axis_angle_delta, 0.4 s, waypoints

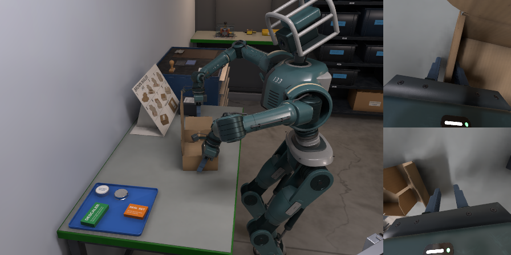R 431 -304 74, 0 20 -98, 1 -98 -20, 32. L 432 106 22, 40 8 -91, 1 -100 -8, 30. Base. Camera 451 1285 863, 1 -88 -48, -100 0 -1

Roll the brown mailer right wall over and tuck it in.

right position: -0.5 2.7 -0.3; rotation: 1.00 0.02 0.00 8.0; gripper: 5.1
left position: 0.1 0.1 -0.4; rotation: 0.87 0.42 -0.25 0.3
base: 0.0 0.0 0.0
